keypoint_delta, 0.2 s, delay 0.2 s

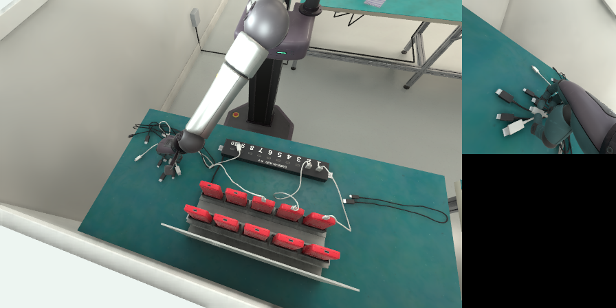R -271 727 355, -8 100 2, -91 -8 41, 2, tips 17 34 107, 19 57 108, 7 45 63, -10 42 56, -22 41 51. Base. Camera 754, -5 89 45, 100 6 0

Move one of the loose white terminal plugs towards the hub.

R536507488495499500500499485t501509495i502490495m500500500r500500500l500500500 B500500500
